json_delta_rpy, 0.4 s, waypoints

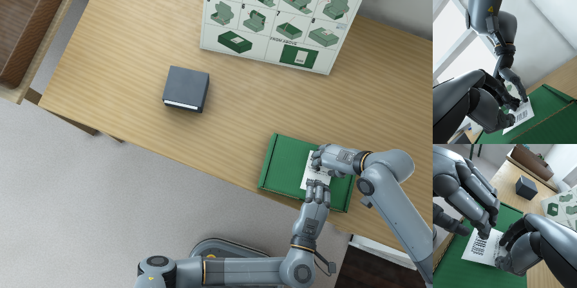R 563 -94 855, -11 -6 -99, 24 97 -9, 20, tips 17 29 123, 25 66 125, 6 65 124, -14 65 121. L 491 -84 878, 70 1 -71, -71 -3 -70, 24, tips 16 -26 123, 25 -67 125, 6 -67 124, -14 -67 121. Base. Camera 381 167 1888, 15 5 -99, 30 -95 0

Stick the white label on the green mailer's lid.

{"right": {"position": {"x": -0.3, "y": -1.5, "z": -6.4}, "rotation": {"roll": -0.4, "pitch": 0.7, "yaw": 0.0}, "grip": 0.26, "thumb": {"thumb_x": 0.1, "thumb_y": -0.1, "thumb_z": 0.0}, "index": {"index_x": 0.1, "index_y": 0.1, "index_z": -0.5}, "middle": {"middle_x": 0.0, "middle_y": 9.9, "middle_z": 3.9}, "ring": {"ring_x": -0.4, "ring_y": 0.2, "ring_z": 0.1}}, "left": {"position": {"x": -3.5, "y": 42.6, "z": 2.8}, "rotation": {"roll": 0.0, "pitch": 0.1, "yaw": 0.0}, "thumb": {"thumb_x": -0.1, "thumb_y": 0.6, "thumb_z": 0.0}, "index": {"index_x": -0.2, "index_y": -0.1, "index_z": 0.0}, "middle": {"middle_x": 0.0, "middle_y": -0.1, "middle_z": 0.0}, "ring": {"ring_x": -0.4, "ring_y": -0.5, "ring_z": 0.4}}}
